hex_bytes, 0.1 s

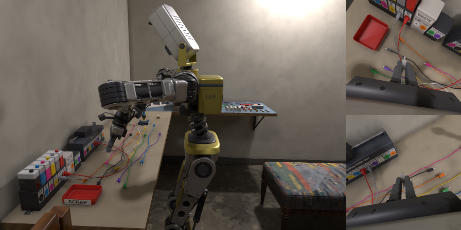R -286 442 1484, -60 77 24, 36 0 93, 11. L -289 437 1042, -40 91 -10, -23 0 97, 11. Base. Camera 579, 0 26 97, 100 -1 0

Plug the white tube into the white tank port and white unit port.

8067408CE87B7FC77AFFF8997E68FF7A880C8B6FFF800800800
